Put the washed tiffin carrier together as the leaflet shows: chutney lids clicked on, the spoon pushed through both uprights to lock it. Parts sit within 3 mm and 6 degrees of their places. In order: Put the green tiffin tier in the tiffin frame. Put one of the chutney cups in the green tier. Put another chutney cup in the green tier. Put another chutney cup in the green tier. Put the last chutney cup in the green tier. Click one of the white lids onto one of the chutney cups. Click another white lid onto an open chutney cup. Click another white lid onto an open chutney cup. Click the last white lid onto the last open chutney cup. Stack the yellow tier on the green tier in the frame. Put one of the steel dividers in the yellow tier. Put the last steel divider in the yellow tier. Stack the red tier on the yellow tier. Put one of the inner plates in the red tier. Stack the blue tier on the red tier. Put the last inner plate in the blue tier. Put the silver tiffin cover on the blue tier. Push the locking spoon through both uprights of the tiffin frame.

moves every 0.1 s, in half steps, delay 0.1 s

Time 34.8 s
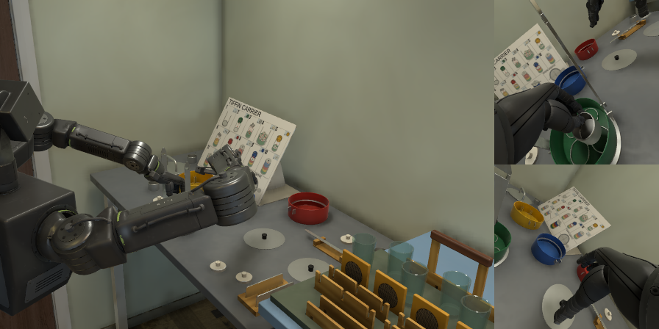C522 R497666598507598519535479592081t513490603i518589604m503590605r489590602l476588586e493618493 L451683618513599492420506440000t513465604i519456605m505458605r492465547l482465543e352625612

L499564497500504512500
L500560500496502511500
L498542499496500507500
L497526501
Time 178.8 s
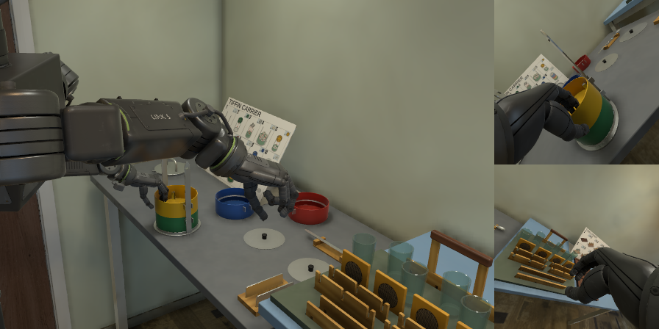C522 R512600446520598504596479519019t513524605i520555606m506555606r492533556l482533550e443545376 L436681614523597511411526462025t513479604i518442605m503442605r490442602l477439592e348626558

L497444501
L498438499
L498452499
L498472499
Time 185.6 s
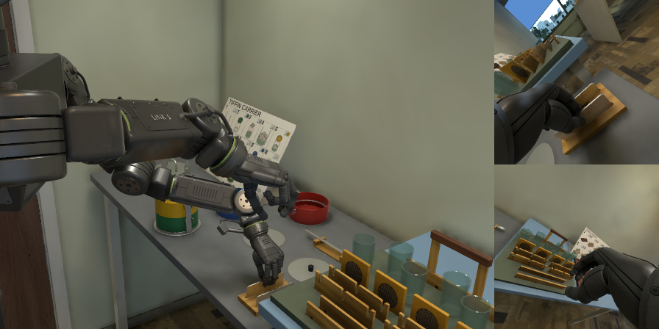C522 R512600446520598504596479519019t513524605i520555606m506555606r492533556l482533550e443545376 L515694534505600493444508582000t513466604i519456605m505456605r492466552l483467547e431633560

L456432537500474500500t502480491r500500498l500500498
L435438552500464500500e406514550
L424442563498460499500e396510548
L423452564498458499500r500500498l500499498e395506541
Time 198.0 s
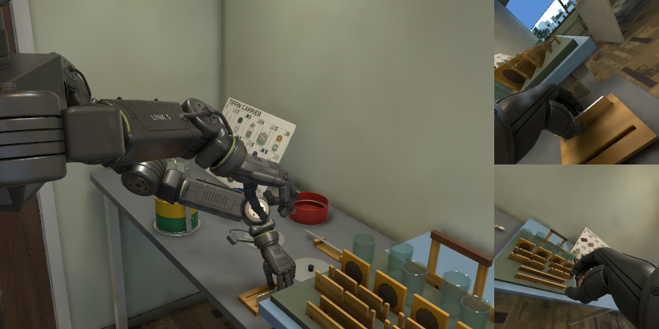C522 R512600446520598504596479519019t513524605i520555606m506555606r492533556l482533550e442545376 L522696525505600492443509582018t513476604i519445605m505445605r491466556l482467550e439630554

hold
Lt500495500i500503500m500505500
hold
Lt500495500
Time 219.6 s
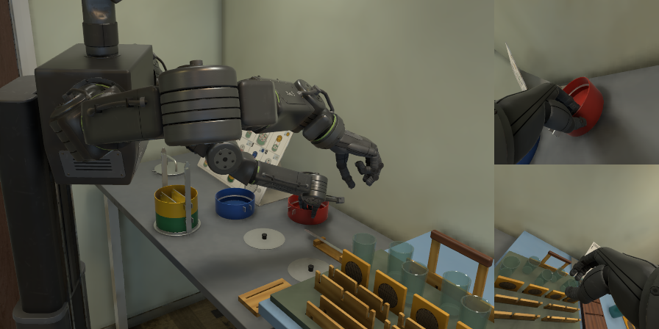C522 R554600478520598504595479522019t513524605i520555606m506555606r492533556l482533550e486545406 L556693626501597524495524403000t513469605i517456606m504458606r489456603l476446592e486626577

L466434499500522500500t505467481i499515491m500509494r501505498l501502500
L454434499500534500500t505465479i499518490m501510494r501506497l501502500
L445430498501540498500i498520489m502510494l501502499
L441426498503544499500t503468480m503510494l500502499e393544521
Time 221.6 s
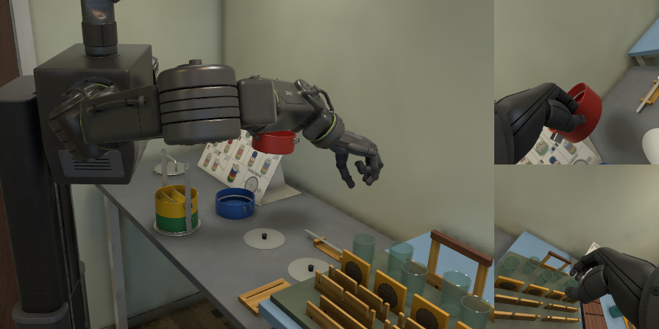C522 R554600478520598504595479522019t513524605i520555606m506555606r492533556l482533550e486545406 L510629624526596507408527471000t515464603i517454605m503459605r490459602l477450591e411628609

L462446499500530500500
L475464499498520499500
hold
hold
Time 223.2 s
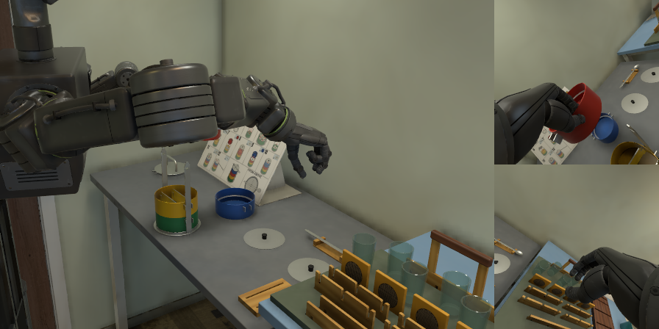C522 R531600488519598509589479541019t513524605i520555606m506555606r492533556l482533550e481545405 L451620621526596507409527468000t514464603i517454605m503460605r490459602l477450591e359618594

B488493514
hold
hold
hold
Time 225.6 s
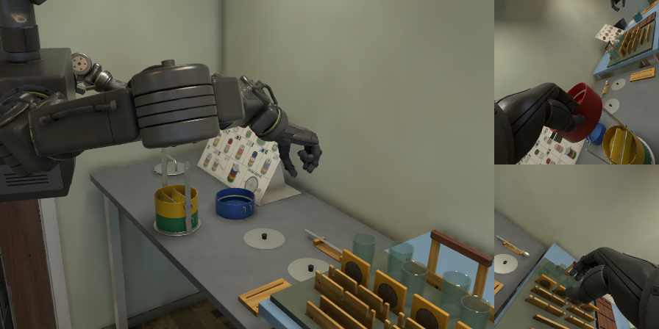C522 R528600491519598509587479544019t513524605i520555606m506555606r492533556l482533550e480545405 L424616614536593502407536510000t514465604i517455605m503460605r490459602l477450591e335612577

L487612495502522497500
L489590496504518498500
L490566497504512498500
L495536497503506499500
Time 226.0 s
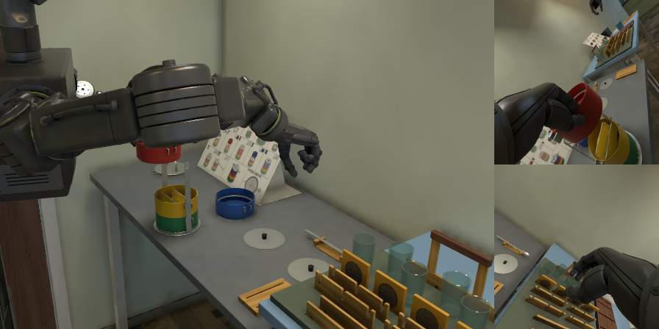C522 R528600491519598509587479544019t513524605i520555606m506555606r492533556l482533550e480545405 L423635614538592498410538522000t514465604i517455605m503459605r490459602l477450591e337619569

hold
hold
hold
hold
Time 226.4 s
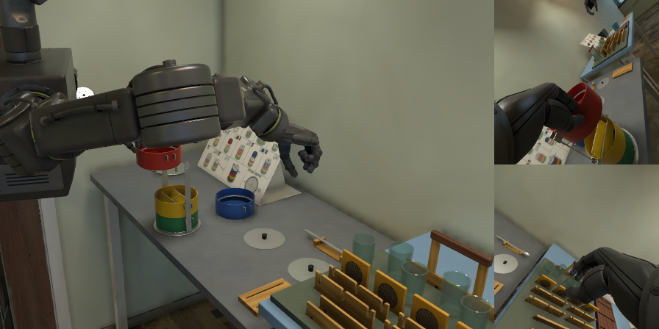C522 R528600491519598509587479544019t513524605i520555606m506555606r492533556l482533550e480545405 L422638614538592498410537524000t514465604i517455605m503459605r490459602l477450591e338620568

hold
L516500512498498499500
L535504527497496498500
L550504538
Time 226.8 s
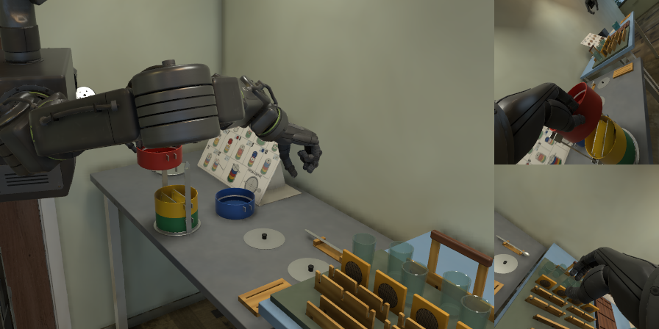C522 R528600490519598509587479544019t513524605i520555606m506555606r492533556l482533550e480545405 L424638615538592498410538523000t514465604i517455605m503459605r490459602l477450591e338620569

L551504539497498501500
L539518529
L522536515499500502500
L507554504499500502500
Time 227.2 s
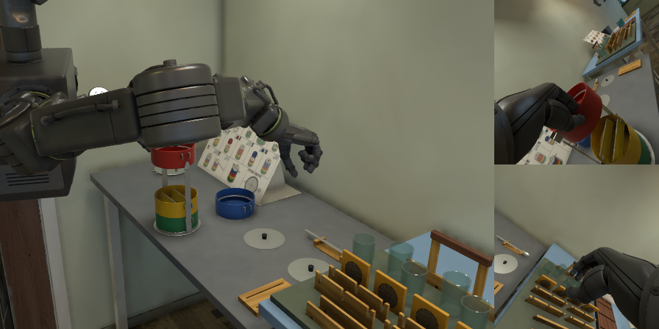C522 R528600491519598509587479544019t513524605i520555606m506555606r492533556l482533550e480545405 L432641621537593496410537521000t514465604i517455605m503459605r490459602l477450591e344621578

L501568498498500503500
L499582497498500503500e511514493
L499588497497500505500
L498578499t497470482i498523487r500503498
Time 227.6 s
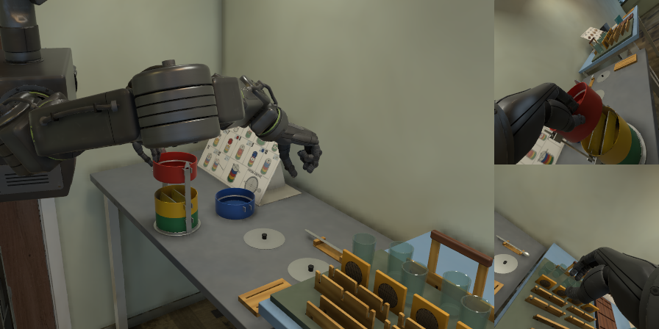C522 R528600490519598509587479544019t513524605i520555606m506555606r492533556l482533550e480545404 L433654621535593495409536521000t514465604i517455605m503459605r490459602l477450591e347624577

L498560499498498503500
L498538496
L498522496
L499514495501500498500
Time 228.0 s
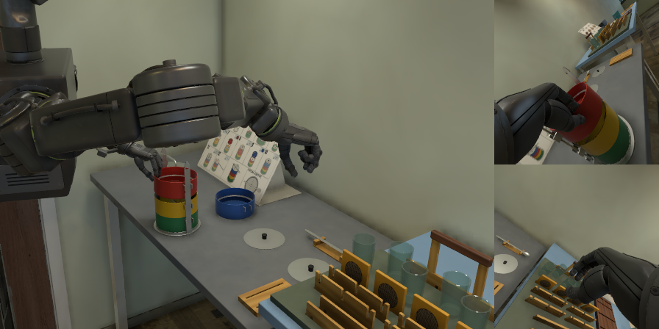C522 R528600491519598509587479544019t513524605i520555606m506555606r492533556l482533550e480545405 L433664622533594493408534520000t513465604i518455605m503459605r489459602l477450591e349626576

L499510497505500496500
L498508499
L495506501506500494500
L496506500
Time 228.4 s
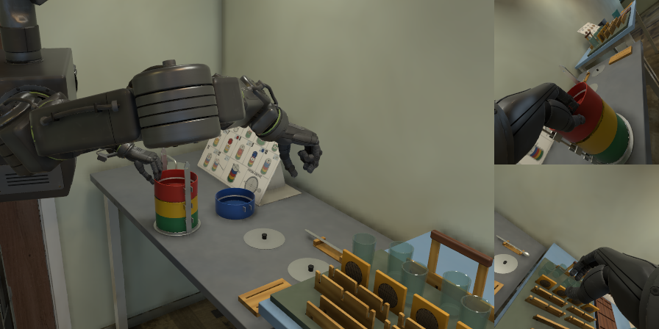C522 R528600491519598509587479544019t513524605i520555606m506555606r492533556l482533550e480545405 L433667621535594495409535520000t513465604i518455605m503459605r489459602l477450591e350627575

L497506498503500495500
L498506496503500495500
L498504496
hold
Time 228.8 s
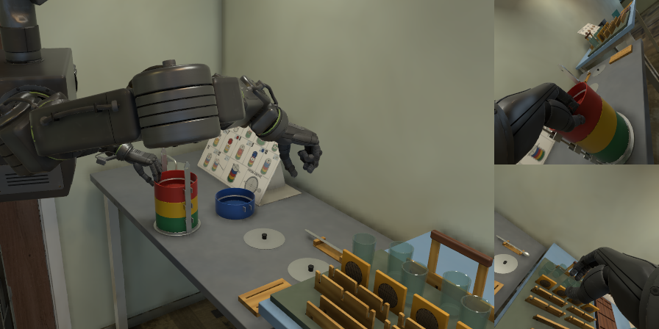C522 R528600491519598509587479544019t513524605i520555606m506555606r492533556l482533550e480545405 L433668622537593497410537521000t513465604i518455605m503459605r489459602l477450591e350628573

hold
hold
hold
hold
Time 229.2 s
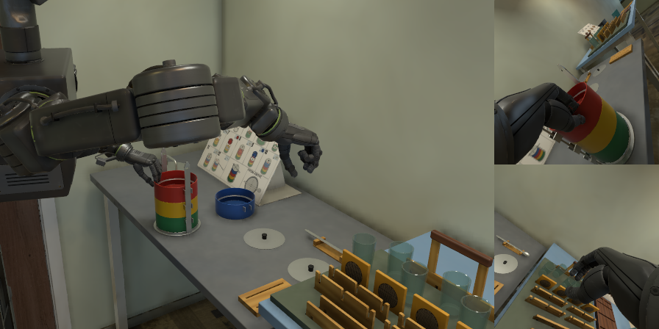C522 R528600491519598509587479544019t513524605i520555606m506555606r492533556l482533550e480545405 L433668621538593497410537521000t513465604i518455605m503459605r489459602l477450591e350628573

L499500497
hold
hold
Lt497484493i499512495m501506497r500502499
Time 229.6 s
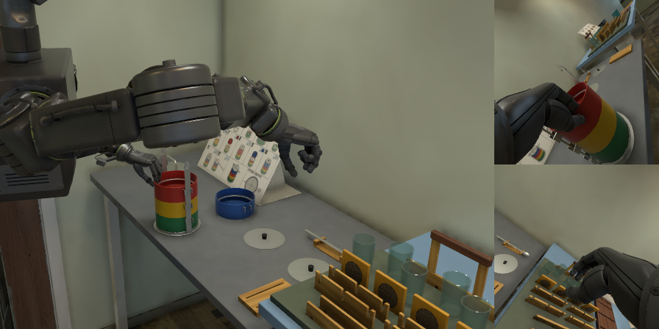C522 R528600491519598509587479544019t513524605i520555606m506555606r492533556l482533550e480545405 L433668621538593497410537521000t513465604i518455605m503459605r489459602l477450591e350628573

Lt501500500i500501500m500501500r500501500
Lt500501500i500499500m500499500r500499500l500499500
Lt500501500i500499500m500498500r500498500l500498500
Lt499501499i500498499m500498499r500497500l500497500
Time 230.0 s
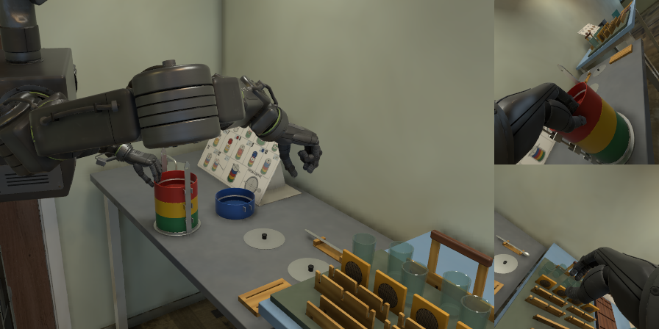C522 R528600491519598509587479544019t513524605i520555606m506555606r492533556l482533550e480545405 L433668621538593497410538521000t514467604i518453606m503458605r489458602l477450591e350628573

Lt499502500i500498500m500497500r500497500l500496500
Lt499509500i500491500m500489500r500490500l500491501
Lt499514500i500488500m500488500r500486500l500489501
Lt499511500i500492500m500488500r501489500l501492500
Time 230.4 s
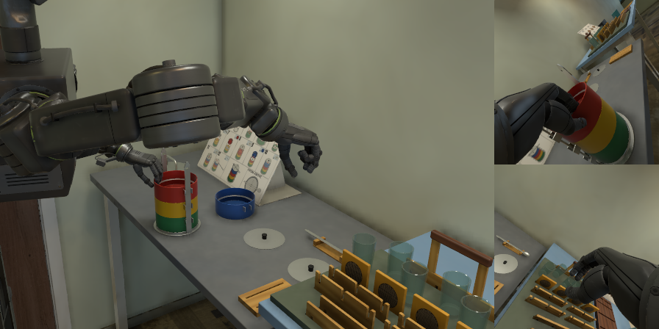C522 R528600491519598509587479544019t513524605i520555606m506555606r492533556l482533550e480545405 L433668621538592497410538521010t513472604i518448605m503451605r489451602l476443592e350629573

Lt500505500i500497500r501493500l501498500
Ll501502500
Lr500499500l500503500
L498484499
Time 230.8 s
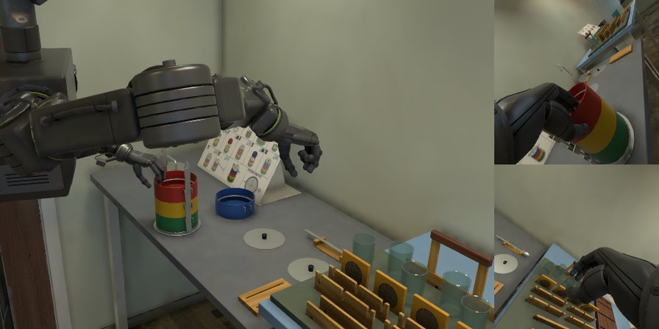C522 R528600491519598509587479544019t513524605i520555606m506555606r492533556l482533550e480545405 L433668621538592497410538521025t513479604i518442605m503442605r490442602l477439592e350629573

L498458499
L514436499499498502500
L541430501498492503500
L575436502498484508500
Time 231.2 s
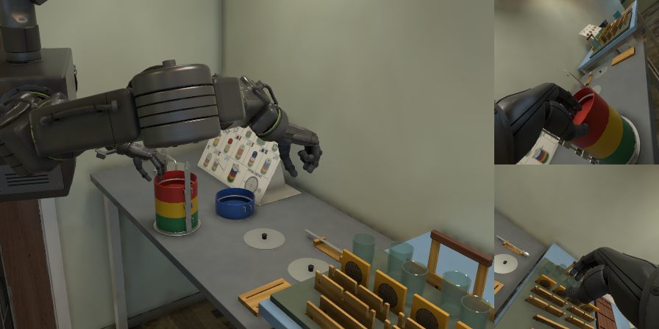C522 R528600491519598509587479544019t513524605i520555606m506555606r492533556l482533550e480545405 L434661621537593497409537520024t513479604i518442605m503442605r489442602l477440592e349627574

L605450506497476510500
L624462505496472511500
L634468504496470511500
L634478499495468513500
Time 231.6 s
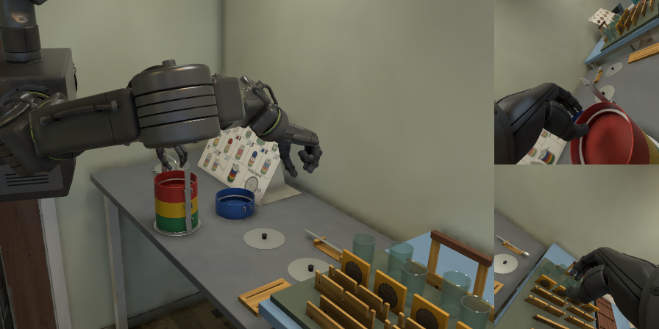C522 R528600491519598509587479544019t513524605i520555606m506555606r492533556l482533550e480545405 L453653623531595500405531507024t513479604i518442605m503442605r489442602l477440592e355626583

L636492493495468513500e613520540
L632510484496466514500e623530518
L628528475496466514500e632538496
L621548466496464514500
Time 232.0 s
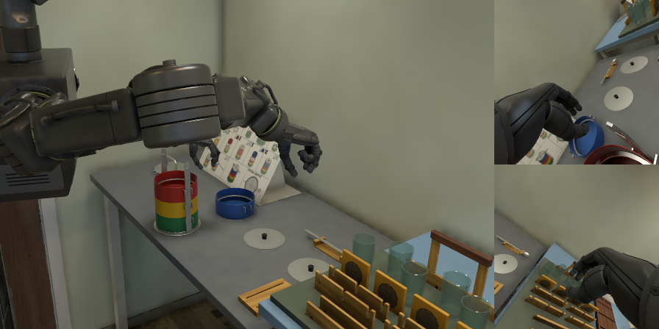C522 R528600491519598509587479544019t513524605i520555606m506555606r492533556l482533550e480545404 L476653622522598501403522487024t513479604i518442605m503442605r489442602l477440592e374629591

L613564457496466514500
L603576449496468514500
L596584447496470514500
R497498498 L594588446496470514500
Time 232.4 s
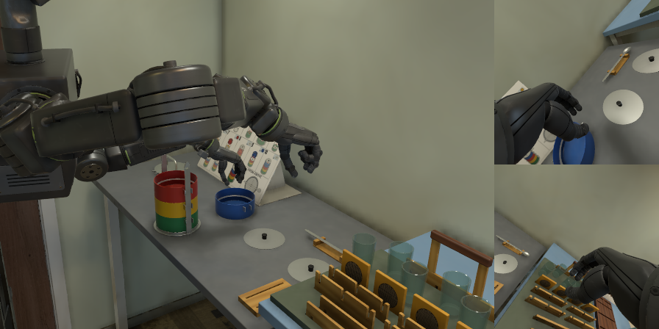C522 R528600491519598509587479544019t513524605i520555606m506555606r492533556l482533550e480545404 L495665615512599502407512467024t513479604i518442605m503442605r489442602l477440592e395635585

L592590445496470514500
L587588446496472514500
L577588450497474512500e602482451
L560584461499480509500e584474470
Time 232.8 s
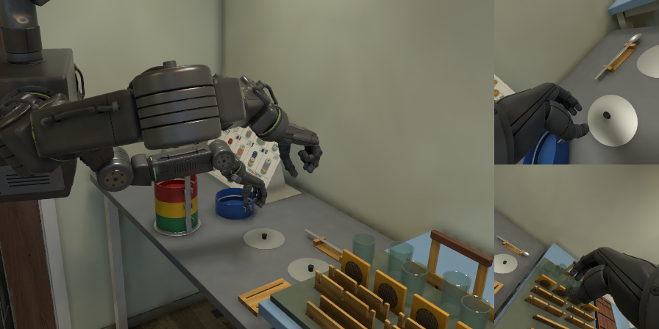C522 R528600490519598509587479544019t513524605i520555606m506555606r492533556l482533550e480545404 L511681607503600500413503450024t513479604i518442605m503442605r489442602l477440592e415637574

L536578474500488504500
L514558487
L502534492
hold
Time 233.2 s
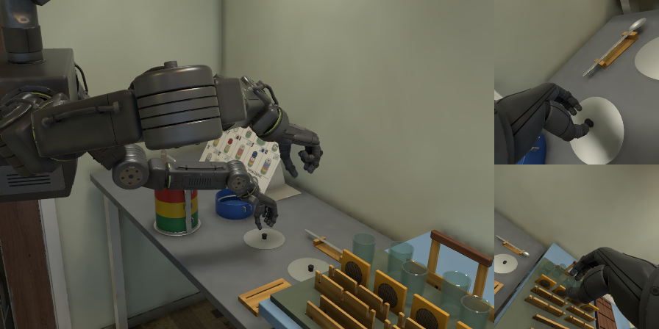C522 R528600490519598509587479544019t513524605i520555606m506555606r492533556l482533550e479545404 L517693603500600499417500444024t513479604i518442605m503442605r489442602l477440592e426633570

hold
hold
L498518503t500501500i500499500m500499500r500499500l500499500
L498534508502500501500
